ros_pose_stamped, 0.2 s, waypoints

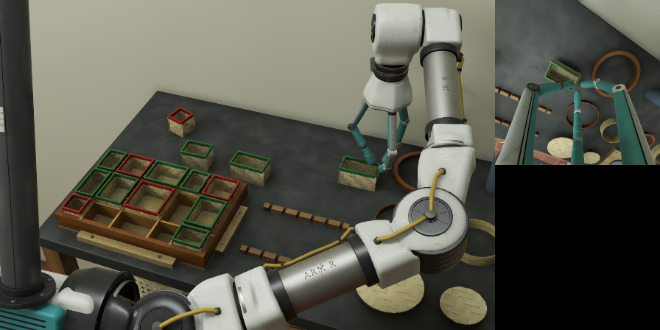R 639 -428 62, 0 0 -100, -10 -99 0, 15, tips 0 -14 199, 12 7 199, -12 7 199. Base. Camera -355 -498 920, 71 24 -66, 29 -96 -4
pose: {position: {x: 0.6392, y: -0.4279, z: 0.0619}, orientation: {x: 0.999, y: -0.052, z: 0.002, w: 0.002}}
gripper: {position: 0.0150}
thumb: {thumb_x: 0.0000, thumb_y: -0.0144, thumb_z: 0.1994}
index: {index_x: 0.0116, index_y: 0.0072, index_z: 0.1992}
middle: {middle_x: -0.0117, middle_y: 0.0070, middle_z: 0.1993}
base: {forward: 0.0000, left: 0.0000, turn_left: 0.000}

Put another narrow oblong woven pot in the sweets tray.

pose: {position: {x: 0.6384, y: -0.4269, z: 0.0504}, orientation: {x: 0.999, y: -0.052, z: 0.002, w: 0.001}}
gripper: {position: 0.0116}
thumb: {thumb_x: 0.0000, thumb_y: -0.0114, thumb_z: 0.1994}
index: {index_x: 0.0096, index_y: 0.0062, index_z: 0.1992}
middle: {middle_x: -0.0097, middle_y: 0.0060, middle_z: 0.1993}
base: {forward: -0.0001, left: 0.0001, turn_left: 0.000}
